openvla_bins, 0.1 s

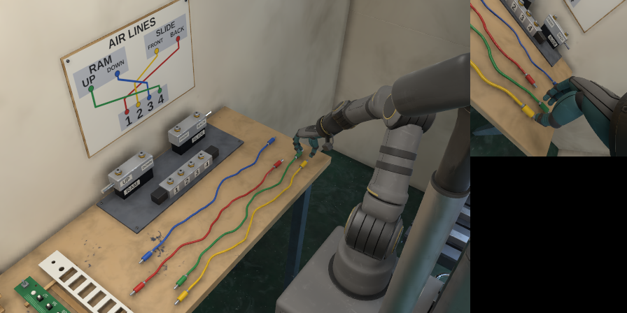R 214 -14 1478, 3 70 71, -81 -40 43, 28, tips 13 19 104, 18 60 106, 3 60 105. Base. Camera 1900, 0 -73 -68

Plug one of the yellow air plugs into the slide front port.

127 132 130 128 127 127 87 128 128 128 128 128 128 128 128 128 128 128 128
